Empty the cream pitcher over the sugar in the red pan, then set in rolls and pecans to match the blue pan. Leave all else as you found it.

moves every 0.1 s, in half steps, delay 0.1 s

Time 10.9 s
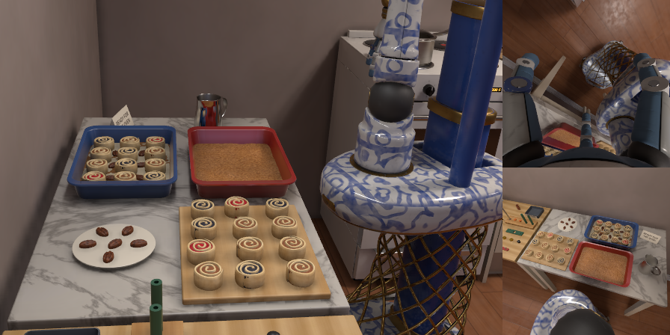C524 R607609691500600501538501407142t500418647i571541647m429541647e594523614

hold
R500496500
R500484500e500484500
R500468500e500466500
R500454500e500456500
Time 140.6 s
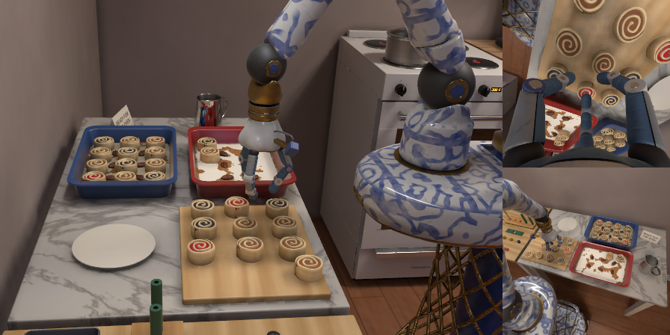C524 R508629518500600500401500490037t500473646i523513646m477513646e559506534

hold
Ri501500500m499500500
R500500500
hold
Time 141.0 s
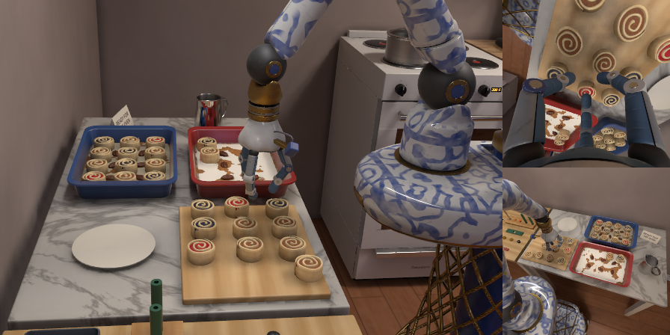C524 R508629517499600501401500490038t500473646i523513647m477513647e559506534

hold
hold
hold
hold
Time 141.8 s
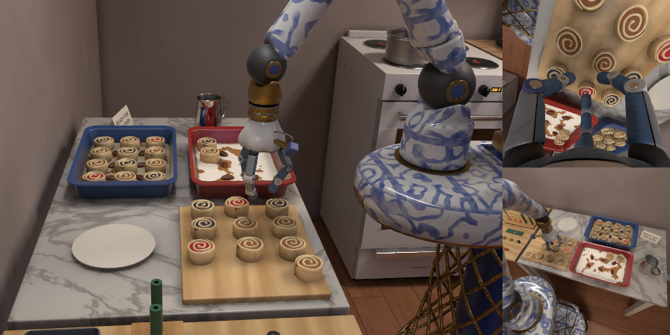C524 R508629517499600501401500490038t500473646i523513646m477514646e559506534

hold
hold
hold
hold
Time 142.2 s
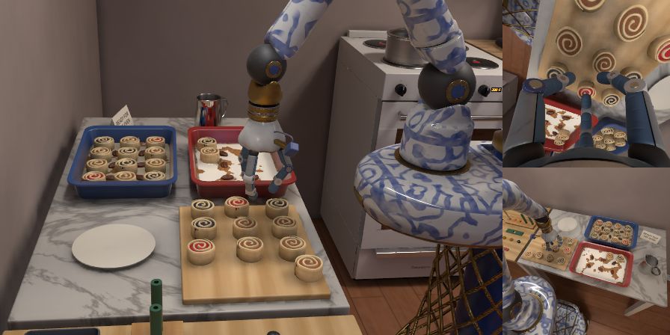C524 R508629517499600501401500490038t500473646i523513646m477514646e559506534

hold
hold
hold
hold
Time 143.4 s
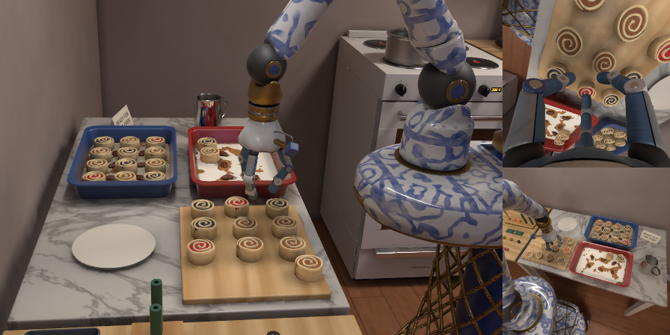C524 R508629517499600501401500490038t500473646i523513646m477514646e559506534

hold
hold
hold
hold
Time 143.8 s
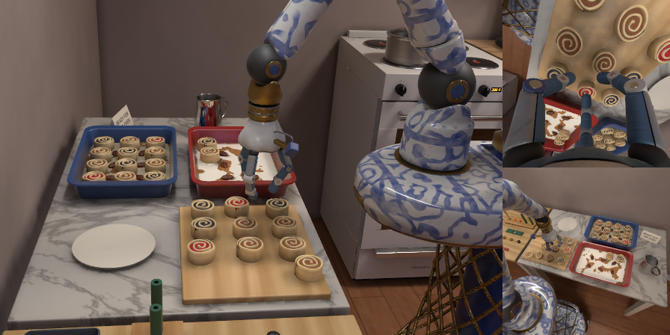C524 R508629517499600501401500490038t500473646i523513646m477514646e559506534

hold
hold
hold
hold
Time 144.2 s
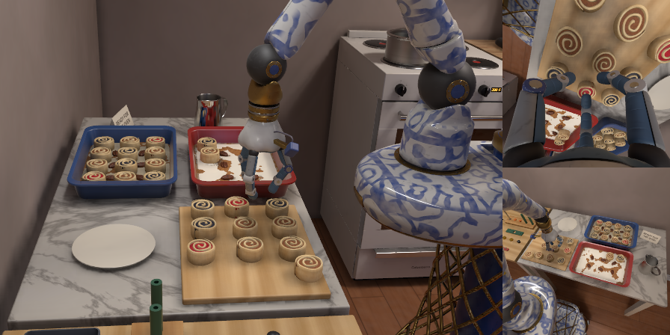C524 R508629517499600501401500490038t500473646i523513646m477514646e559506534

hold
hold
hold
hold
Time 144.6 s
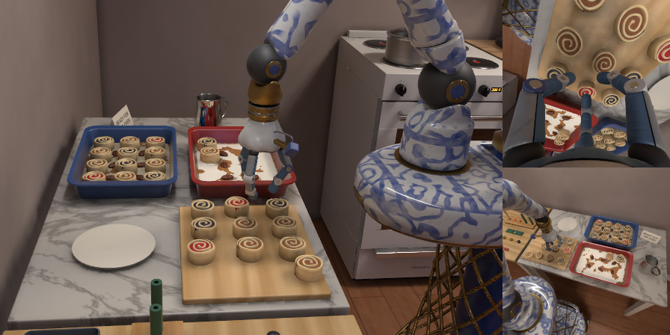C524 R508629517499600501401500490038t500473646i523513646m477514646e559506534

hold
hold
hold
hold
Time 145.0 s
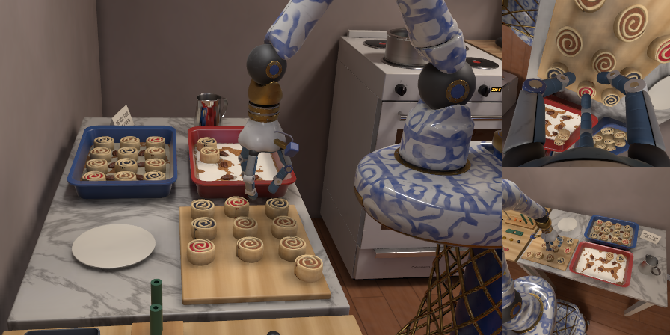C524 R508629517499600501401500490038t500473646i523513646m477514646e559506534

hold
hold
hold
hold
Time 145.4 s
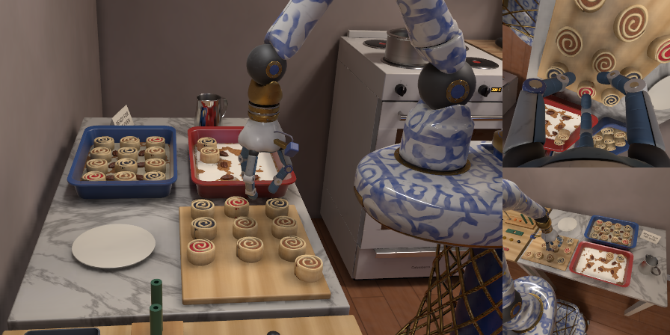C524 R508629517499600501401500490038t500473646i523513646m477514646e559506534

hold
hold
hold
hold
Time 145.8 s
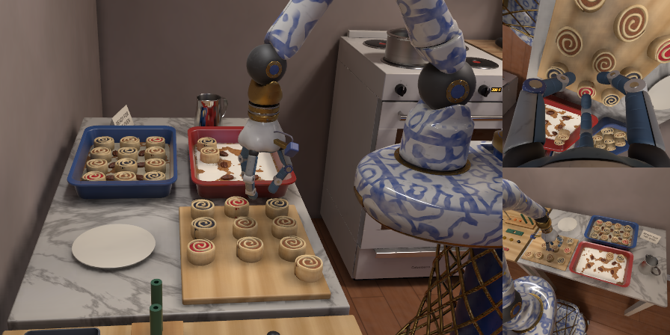C524 R508629517499600501401500490038t500473646i523513646m477514646e559506534

hold
hold
hold
hold
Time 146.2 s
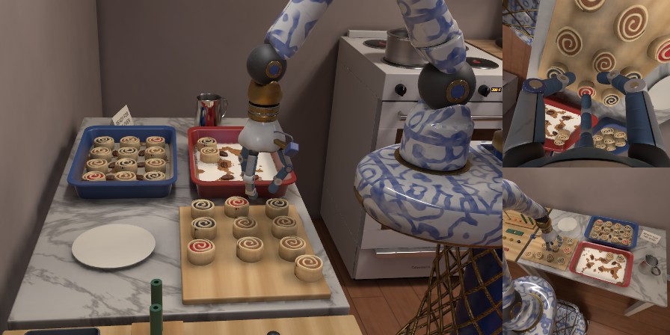C524 R508629517499600501401500490038t500473646i523513646m477514646e559506534

hold
hold
hold
hold
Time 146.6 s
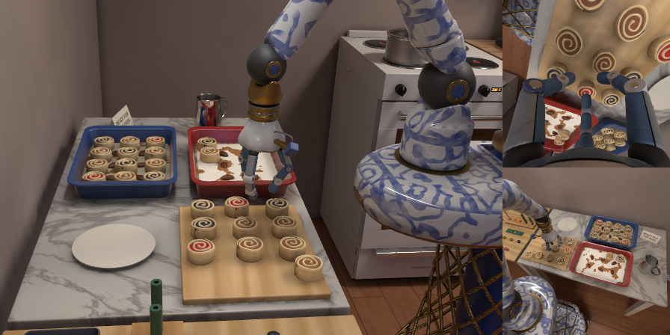C524 R508629517499600501401500490038t500473646i523513646m477514646e559506534

hold
hold
hold
hold
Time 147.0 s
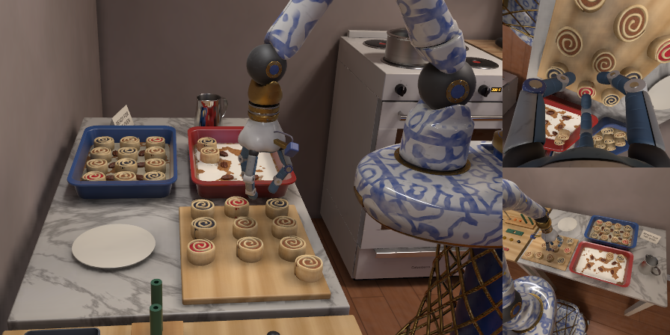C524 R508629517499600501401500490038t500473646i523513646m477514646e559506534

hold
hold
hold
hold
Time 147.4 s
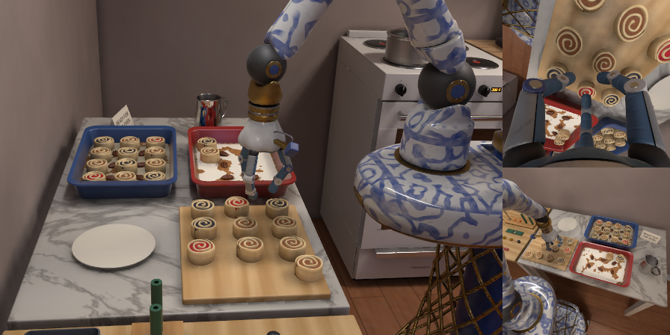C524 R508629517499600501401500490038t500473646i523513646m477514646e559506534

hold
hold
hold
hold
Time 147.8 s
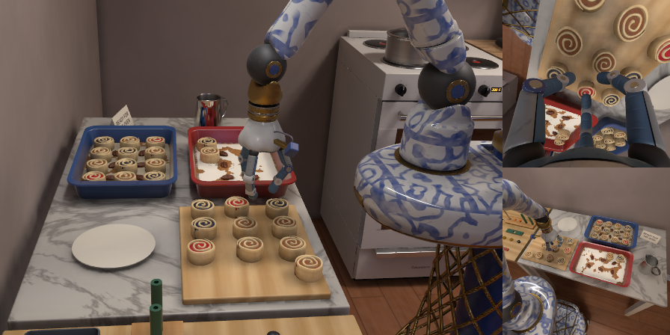C524 R508629517499600501401500490038t500473646i523513646m477514646e559506534

hold
hold
hold
hold
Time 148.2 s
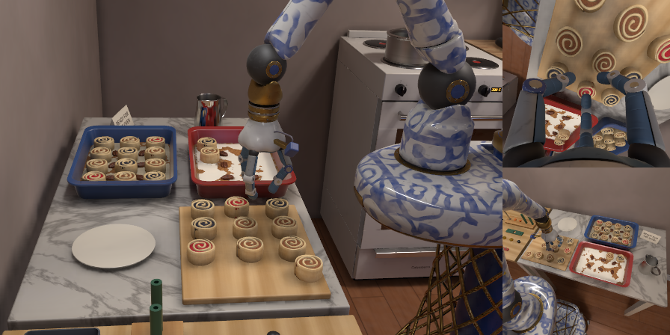C524 R508629517499600501401500490038t500473646i523513646m477514646e559506534

hold
hold
hold
hold
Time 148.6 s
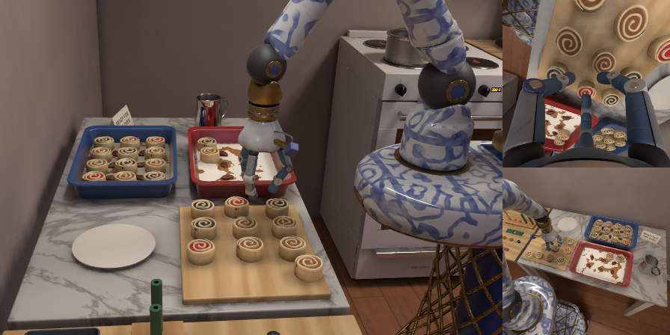C524 R508629517499600501401500490038t500473646i523513646m477514646e559506534

R518500470500492500500t500495500i505503500m495503500
R536500436500484500500t500492500i507504500m493504500
R548500410500480500500
R554500400500476500500
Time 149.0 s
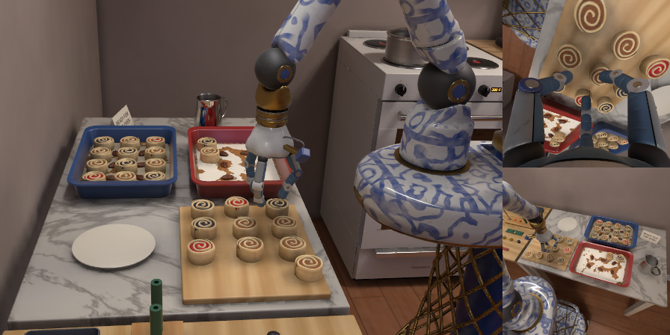C524 R513629508499600501402499482049t500467646i528516646m472516646e561505532

R558502396498474498500
R558502396498476498500
R552506406498478500500
R546514418498482500500
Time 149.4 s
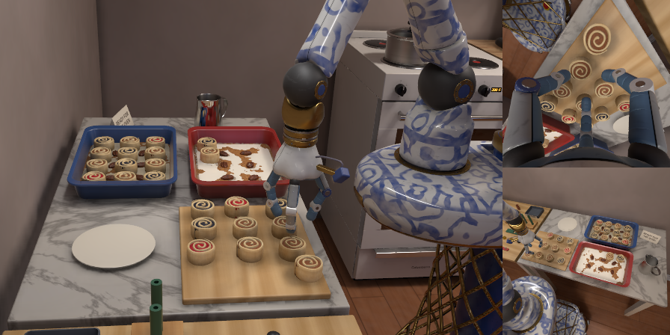C524 R524630486500600500406500465054t500465646i530517646m470517646e563505523

R532522444500486498500
R518526468500490498500
R508518486498496500500
R502506496
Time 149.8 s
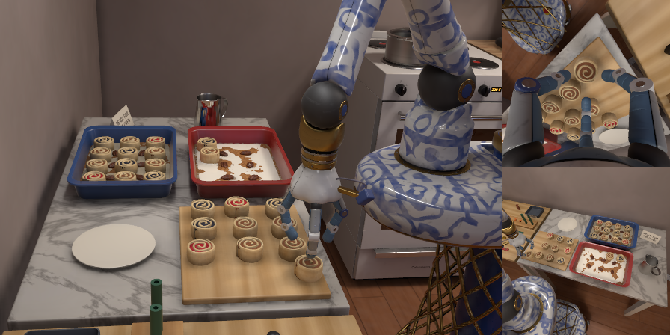C524 R530634476500600501410501457054t500465646i530517646m470517646e562508515

hold
hold
hold
hold
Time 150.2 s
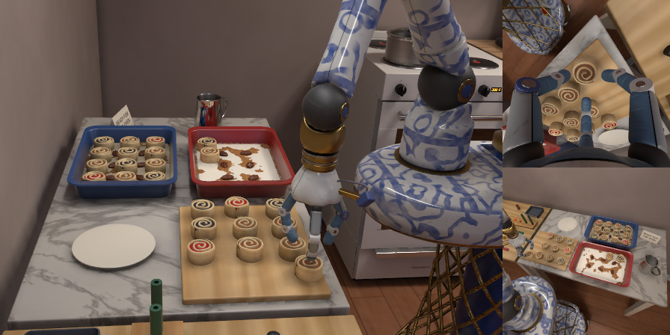C524 R530635475500600500410500457054t500465646i530517646m470517646e562508515

R500518500t500496500i503502500m496502500
R500536500
R500544498i503502500
R502544498
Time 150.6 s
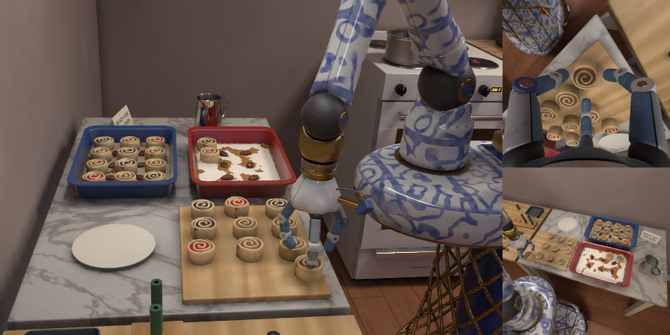C524 R530640475500600500410500457060t500461646i533519647m467519646e560510513

R502538498
R500528500
R500516502
hold
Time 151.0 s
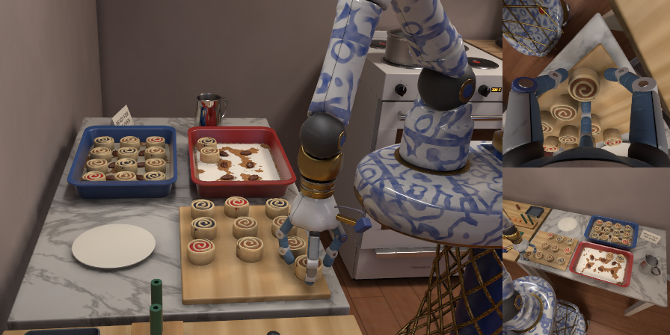C524 R531647475500600500410500457062t500461646i534520647m466519646e556515509

hold
hold
hold
Rt500502500i498499500m502499500
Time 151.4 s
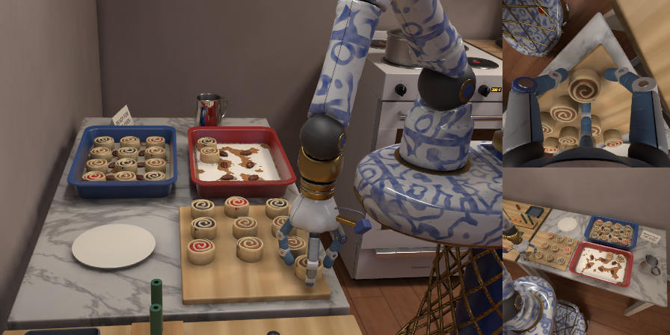C524 R531647475500600500410500457062t500461646i534520647m466519646e556515508

Rt500507500i493496500m506496500
Rt500512500i490494500m510494500
Rt500501500i498499500m502499500
Rt500501500i498499500m503499500
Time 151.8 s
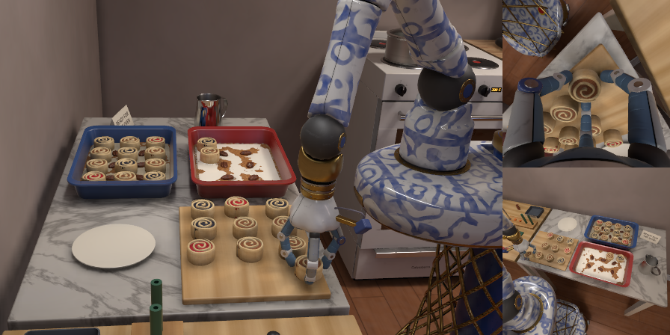C524 R531647475500600500410500457047t500469647i527516647m472516647e556515508

Rt500502499i497498499m503498499
hold
R500492500t500503500
R500480500m502499500
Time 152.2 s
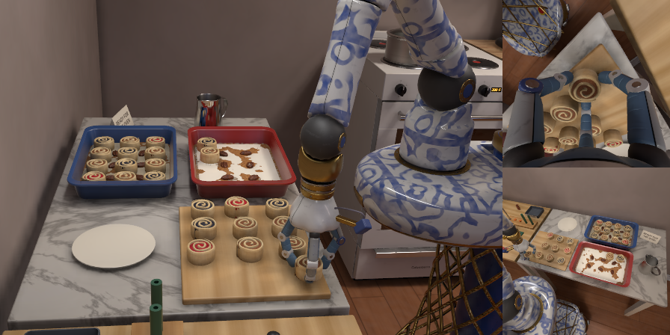C524 R531647475500600500410500457044t500469646i525514646m473515646e556515508

R500458500
R498440504m502499500
R486430532500502498500
R470430564500506498500t500502500
